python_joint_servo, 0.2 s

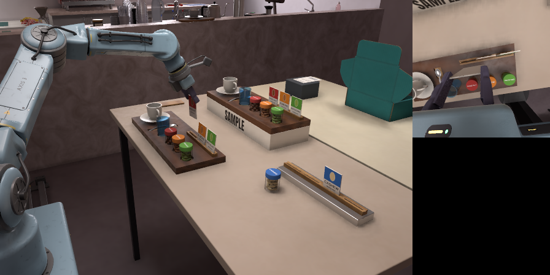R joints -71 61 -73 77 36 64 162, 627 348 181, 46 -6 -88, 2 -100 8, 53. Torso joints 527. Base. Camera 178 -633 542, 40 81 -42, 89 -45 0
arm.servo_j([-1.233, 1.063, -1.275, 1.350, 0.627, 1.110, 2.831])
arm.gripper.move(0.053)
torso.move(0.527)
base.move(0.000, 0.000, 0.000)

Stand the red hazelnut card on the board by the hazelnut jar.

arm.servo_j([-1.264, 1.141, -1.285, 1.358, 0.706, 1.086, 2.850])
arm.gripper.move(0.049)
